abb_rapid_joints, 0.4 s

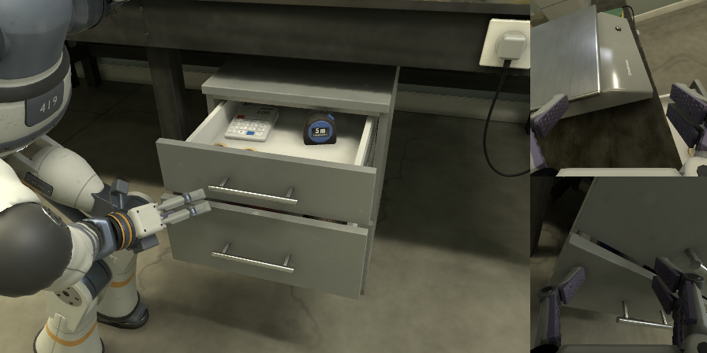R joints 105 22 34 118 -62 53 81, 277 62 140, 30 89 -33, 80 -5 59, 90. L joints 159 -22 -112 120 -77 108 -106, 437 401 608, 81 6 -59, -10 -97 -24, 120. Torso joints 203. Camera 653 -535 683, -27 78 -57, 95 31 -3
T_ROB_R: MoveAbsJ [104.9,21.6,34.2,118.2,-61.8,53.0,81.2], vmax, fine, tool0;
T_ROB_R: g_MoveTo 90.2;
T_ROB_L: MoveAbsJ [158.6,-22.3,-111.7,119.8,-77.3,107.6,-105.8], vmax, fine, tool0;
T_ROB_L: g_MoveTo 120.0;
Set_torso [202.6];

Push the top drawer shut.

T_ROB_R: MoveAbsJ [101.9,11.1,40.2,111.9,-53.1,52.7,78.1], vmax, fine, tool0;
T_ROB_R: g_MoveTo 90.3;
T_ROB_L: MoveAbsJ [158.6,-22.1,-111.6,119.7,-77.2,107.6,-105.8], vmax, fine, tool0;
